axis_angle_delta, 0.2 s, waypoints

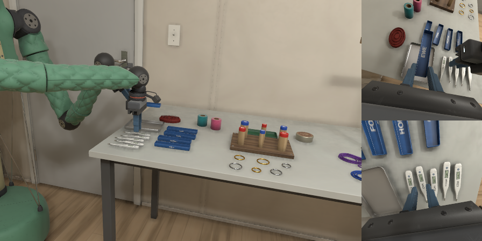R 861 119 827, 0 0 -100, 28 -96 0, 22. L 761 237 903, 62 17 -77, 27 -96 0, 29. Camera 1443 -789 1215, -38 87 -31, 91 41 6

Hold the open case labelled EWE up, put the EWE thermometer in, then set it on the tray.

right position: 0.0 -0.1 -0.6
left position: 0.0 0.0 0.0; rotation: -0.67 -0.44 -0.60 0.1; gripper: 2.3
